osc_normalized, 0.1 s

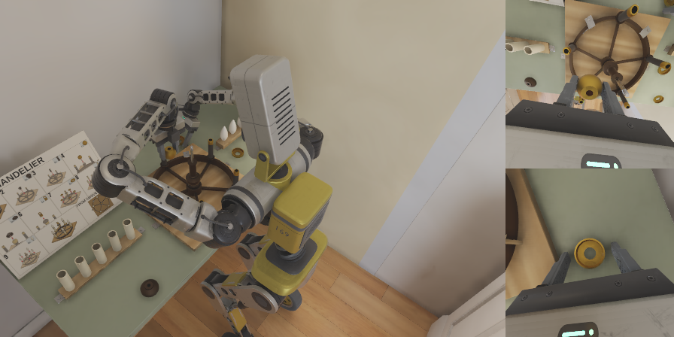R 621 -169 18, 9 47 -88, 98 -17 1, 76. L 392 82 277, 0 0 -100, -9 -100 0, 43. Base. Camera -284 627 1147, 36 -57 -74, -79 -61 8

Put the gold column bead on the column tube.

[0.000, 0.000, 0.000, 0.000, 0.000, 0.000, -0.38, -0.033, -0.131, 0.038, 0.000, 0.000, 0.000, 0.40, 0.000, 0.000, 0.000]
